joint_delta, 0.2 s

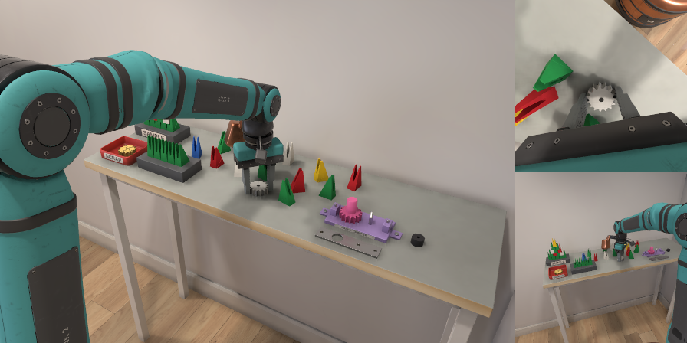R joints -21 4 108 0 68 -47, 635 217 15, 0 0 -100, -92 38 0, 48. Camera 84 -456 587, 54 66 -52, 77 -63 -1

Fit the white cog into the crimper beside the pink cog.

R500492478500530500489
